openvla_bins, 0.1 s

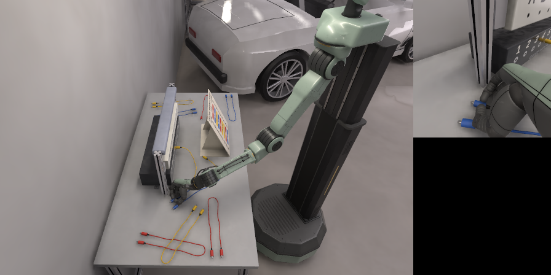R -167 320 1352, -42 86 28, -54 -49 68, 0, tips 23 41 129, 24 67 132, 8 53 76, -14 51 68. Base. Camera 1977, -1 -73 -68

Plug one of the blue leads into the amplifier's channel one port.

128 122 123 128 128 128 1 128 127 129 128 129 129 128 129 127 128 129 127 128 128 128
